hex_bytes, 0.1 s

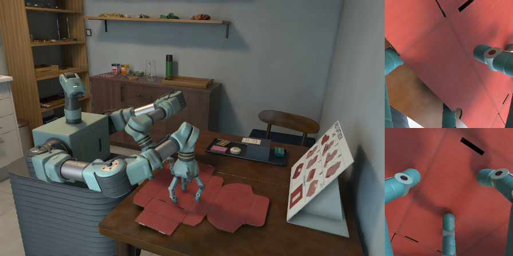R -4 594 907, 1 100 0, -93 1 37, 76, tips 0 -46 147, 39 22 146, -40 23 147. L -92 598 1047, 52 83 -20, 77 -56 -30, 65, tips 0 41 143, 35 -20 143, -35 -20 143. Base. Camera 620, 1 34 94, 100 -4 0

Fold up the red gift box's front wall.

80680081380080080075A800800800800800800800800800800800800800800800868800800800800800800800800800800800800
